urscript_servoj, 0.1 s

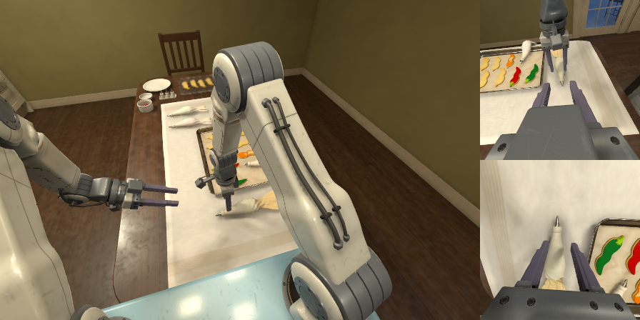R joints -14 47 117 0 16 107, 647 -91 75, 0 0 -100, 100 -3 0, 42. L joints 16 49 116 66 66 -164, 643 78 185, -2 -87 -50, -100 2 0, 38. Torso joints 738. Camera 237 -22 731, 67 -19 -72, -28 -96 0
servoj([-0.2523, 0.8148, 2.0463, -0.0078, 0.2773, 1.8627]) # right
rq_move(121) # right
servoj([0.2755, 0.8531, 2.0250, 1.1504, 1.1446, -2.8637]) # left
rq_move(135) # left
set_torso([0.738])

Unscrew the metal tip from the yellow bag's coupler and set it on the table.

servoj([-0.2675, 0.8537, 2.0551, 0.0128, 0.2289, 1.8415]) # right
servoj([0.2758, 0.8528, 2.0258, 1.1507, 1.1444, -2.8645]) # left
